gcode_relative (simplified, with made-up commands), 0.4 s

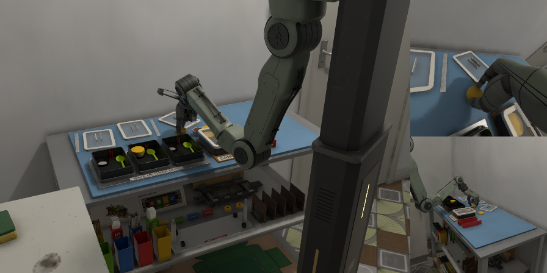R 614 -156 877, 19 8 -98, 40 -92 0, 17, tips 21 30 149, 21 81 150, 8 52 86, -13 48 76. Base. Camera -414 986 1599, 55 -70 -45, -78 -62 1

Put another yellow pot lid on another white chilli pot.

G91 G1 X0.6 Y0.4 Z3.7 A0.0 B0.0 C0.0 S32.2
M100 (thumb) -0.5 -14.1 0.9
M100 (index) -1.6 15.8 1.2
M100 (middle) 0.1 -0.1 3.9
M100 (ring) 0.0 0.0 4.3
